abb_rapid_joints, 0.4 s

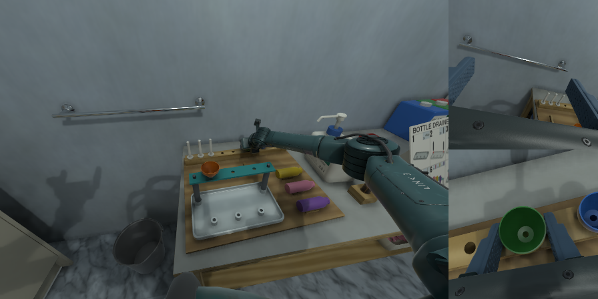R joints 79 33 -98 62 -129 38 54, 723 -265 60, 72 -3 -70, -4 -100 0, 49. L joints 54 81 22 139 -94 89 48, 322 314 525, 98 -11 -17, -10 -99 7, 110. Torso joints 350. Base. Head -12 36. Camera 115 -18 513, 79 -17 -59, -21 -98 0
T_ROB_R: MoveAbsJ [79.3,33.5,-98.2,62.2,-128.9,38.4,54.0], vmax, fine, tool0;
T_ROB_R: g_MoveTo 48.8;
T_ROB_L: MoveAbsJ [54.2,81.2,21.8,139.3,-94.4,88.6,48.2], vmax, fine, tool0;
T_ROB_L: g_MoveTo 110.0;
Set_torso [349.9];
Set_base [0.0,0.0,0.0];
Set_head [-11.9,36.1];

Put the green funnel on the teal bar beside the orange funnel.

T_ROB_R: MoveAbsJ [80.4,34.1,-97.8,63.3,-127.9,39.7,53.2], vmax, fine, tool0;
T_ROB_R: g_MoveTo 44.4;
T_ROB_L: MoveAbsJ [54.2,81.1,21.9,139.3,-94.3,88.7,48.2], vmax, fine, tool0;
Set_base [-0.1,-0.1,0.0];
